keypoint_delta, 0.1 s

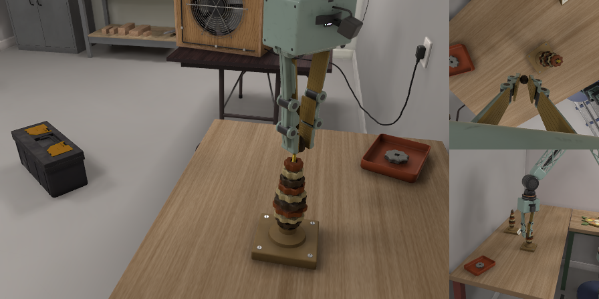R 129 340 645, 1 100 0, -83 1 -56, 24. Base. Camera 1323, 0 49 87, 100 0 0

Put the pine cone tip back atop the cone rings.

R498461489487501506509500495
